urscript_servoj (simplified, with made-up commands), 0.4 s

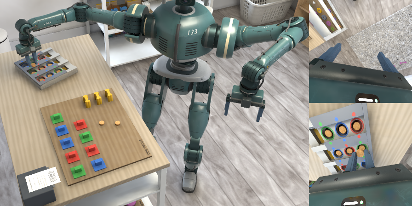R joints 110 110 -104 74 -98 94 -96, 196 -719 938, -1 0 -100, 86 -51 -1, 23. L joints -33 129 36 100 121 -81 30, 441 327 1086, 0 0 -100, 0 100 0, 110. Torso joints 392. Base. Camera 1539 248 2092, -72 -18 -67, -26 97 2
right: servoj([1.9282, 1.9272, -1.8105, 1.2849, -1.7174, 1.6352, -1.6689])
right: rq_move(202)
left: servoj([-0.5809, 2.2493, 0.6323, 1.7458, 2.1089, -1.4212, 0.5309])
left: rq_move(0)
set_torso([0.392])
set_base([0.000, 0.000, 0.0000])

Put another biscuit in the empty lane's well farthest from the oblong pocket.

right: servoj([1.9684, 1.8244, -1.9054, 0.8710, -1.6902, 1.5502, -1.9723])
right: rq_move(209)
set_base([0.000, 0.000, 0.0001])
